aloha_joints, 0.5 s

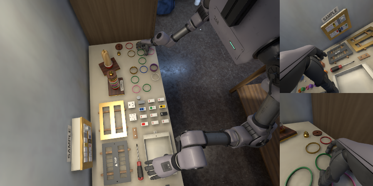R joints -29 15 72 -60 -19 142, 271 -410 5, 42 21 -88, 39 -92 -4, 36, tips 15 12 114, 24 81 115, 5 44 74, -11 40 66, -27 37 59. L joints -9 25 121 18 -73 13, 433 359 258, 0 0 -100, -100 0 0, 96, tips 15 12 123, 26 -105 124, 5 -106 125, -16 -106 122, -40 -102 103. Torso joints 720. Base. Camera 505 304 1062, -11 -34 -93, -95 30 0
[-0.156, 0.439, 2.110, 0.314, -1.272, 0.231, 1.00, 0.015, 0.012, 0.123, 0.026, -0.105, 0.124, 0.005, -0.106, 0.125, -0.016, -0.106, 0.122, -0.040, -0.102, 0.103, -0.506, 0.259, 1.250, -1.046, -0.326, 2.483, 0.37, 0.015, 0.012, 0.114, 0.024, 0.081, 0.115, 0.005, 0.044, 0.074, -0.011, 0.040, 0.066, -0.027, 0.037, 0.059, 0.720, 0.000, 0.000, 0.000]

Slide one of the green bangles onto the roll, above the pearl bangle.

[-0.157, 0.439, 2.110, 0.314, -1.272, 0.231, 1.00, 0.015, 0.012, 0.123, 0.026, -0.105, 0.124, 0.005, -0.106, 0.125, -0.016, -0.106, 0.122, -0.040, -0.102, 0.103, -0.528, 0.259, 1.317, -0.942, -0.355, 2.374, 0.29, 0.015, 0.017, 0.113, 0.024, 0.076, 0.113, 0.005, 0.044, 0.071, -0.011, 0.041, 0.063, -0.027, 0.037, 0.057, 0.720, 0.000, 0.000, 0.000]
